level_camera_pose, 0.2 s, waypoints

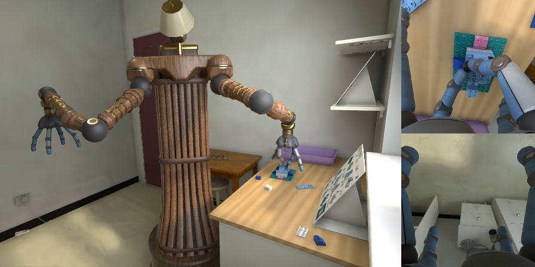R -801 280 1189, 0 100 0, 26 0 -96, 195, tips 0 -110 179, 109 0 179, 0 109 179, -109 0 179. L 513 468 1315, 0 100 0, -93 0 -36, 9, tips 0 13 178, 121 0 175, 0 -15 178, -124 0 174. Base. Camera 566, -1 20 98, 100 4 0
R300570547500600500526500404195t500500500i500500500m500500500r500500500 L628617579500600500407500464009t500500500i500500500m500500500r500500500 B500500500

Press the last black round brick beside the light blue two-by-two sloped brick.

L628619579500600500407500464000t500478485m500532477r494500496 B500500499
